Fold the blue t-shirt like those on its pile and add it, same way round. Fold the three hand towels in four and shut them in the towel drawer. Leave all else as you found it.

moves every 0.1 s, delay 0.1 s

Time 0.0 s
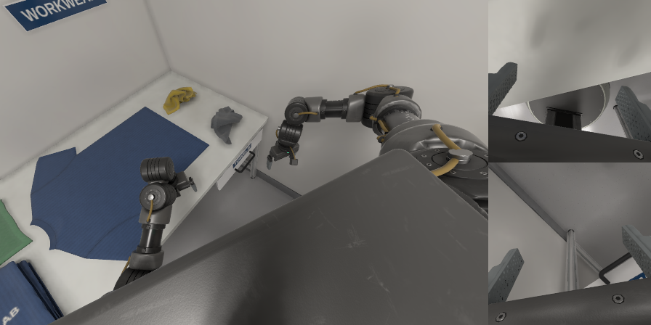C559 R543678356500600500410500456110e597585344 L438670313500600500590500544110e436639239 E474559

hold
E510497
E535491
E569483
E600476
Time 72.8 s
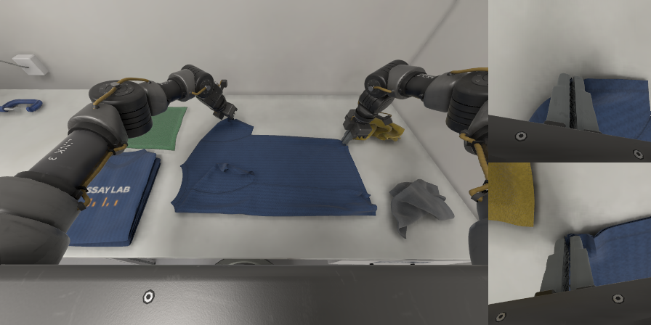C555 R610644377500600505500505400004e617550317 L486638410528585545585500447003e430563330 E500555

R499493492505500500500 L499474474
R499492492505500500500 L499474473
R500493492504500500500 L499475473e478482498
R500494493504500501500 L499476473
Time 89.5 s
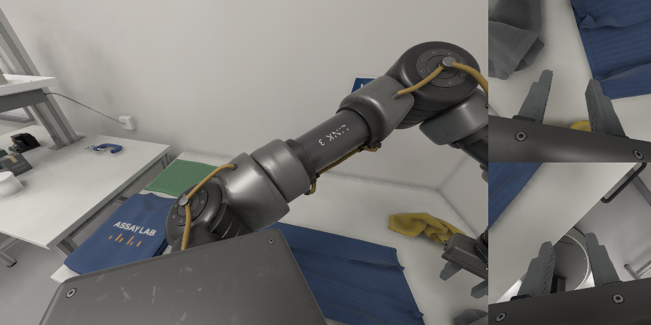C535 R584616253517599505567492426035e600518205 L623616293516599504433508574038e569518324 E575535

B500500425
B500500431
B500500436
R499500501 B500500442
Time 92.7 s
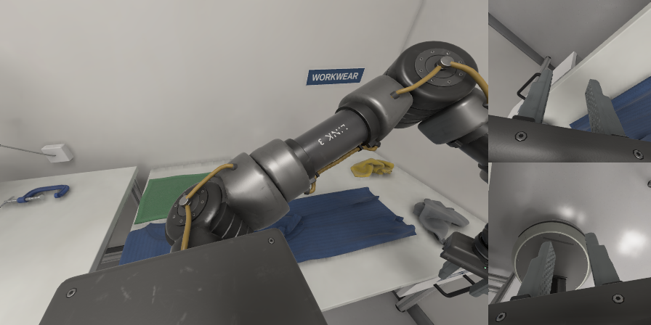C535 R584615254517598505567492426035e601518205 L623615293517599505432508573038e570518325 E575535

B500500516
B501500534
R499499502500499500500 L499500502 B500500551
L497499503 B500500563
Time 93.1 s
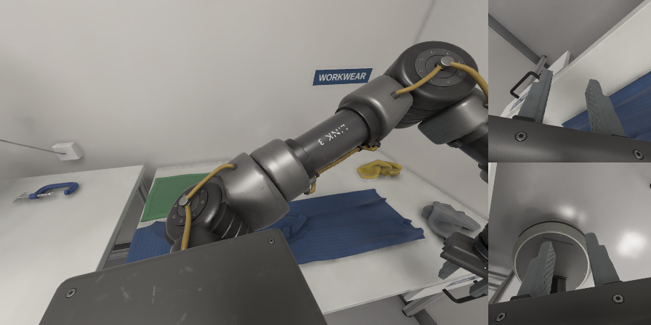C535 R583616254516599505567492426035e600518208 L622616294516599505432507573038e566518327 E575535

R498499502 B500500569
B500500571
B500500566
B500500556
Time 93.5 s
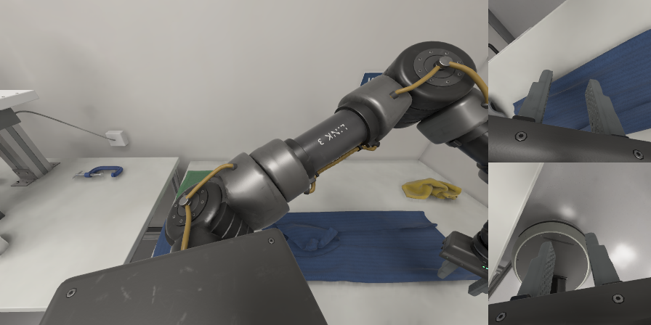C535 R584616254516599505568492427035e600518207 L622616294516599505432508573038e566518327 E575535

B500500543
B500500526
L501500498
R501500497 L502500497 B500500501
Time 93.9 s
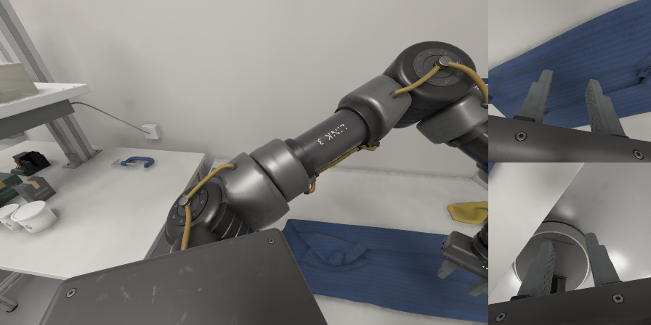C535 R584615254517598505568492427035e601518205 L623616293516599504432508573038e569518325 E575535

B500500501
R500500499 B500500503
B500500506
B500500508
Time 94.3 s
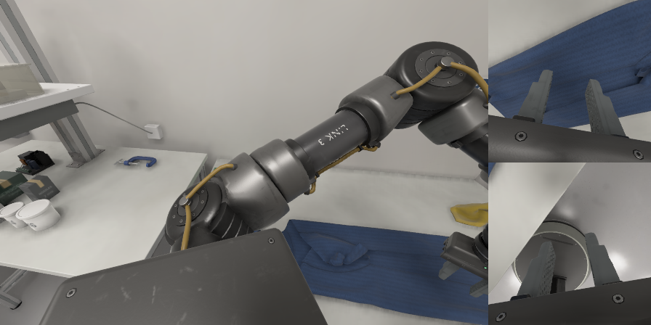C535 R584616254517598505568492427035e600518205 L623616293516599505432508573038e569518325 E575535

B500500510
B500500511
B500500512
B500500513
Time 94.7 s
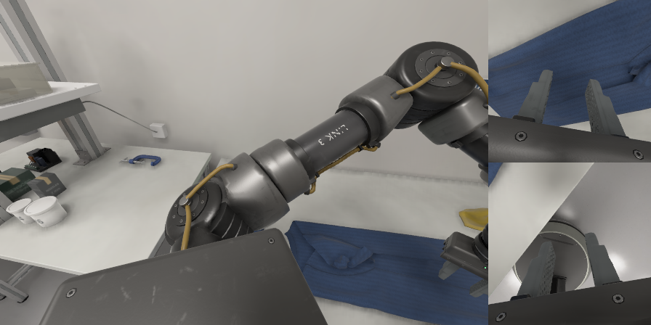C535 R584616254517598505568492427035e600518205 L623616293516599505432508573038e569518325 E575535

B500500514
B500500515
B500500516
B500500517
